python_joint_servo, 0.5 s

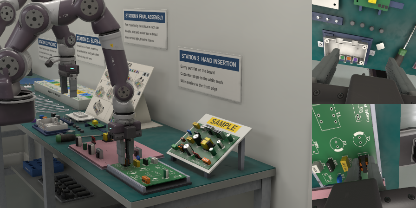R joints 27 31 35 101 0 12 63, 359 -343 43, 0 0 -100, -100 0 0, 17. L joints 16 28 12 110 0 30 -16, 418 290 155, 0 0 -100, 0 -100 0, 94. Torso joints 764. Base. Camera -356 -1762 555, 49 84 -21, 86 -51 -1
right.servo_j([0.478, 0.547, 0.605, 1.769, -0.004, 0.218, 1.095])
right.gripper.move(0.017)
left.servo_j([0.278, 0.494, 0.204, 1.913, 0.000, 0.530, -0.278])
left.gripper.move(0.094)
torso.move(0.764)
base.move(0.000, 0.000, 0.000)

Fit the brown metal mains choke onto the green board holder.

right.servo_j([0.475, 0.560, 0.609, 1.761, -0.004, 0.209, 1.097])
right.gripper.move(0.012)
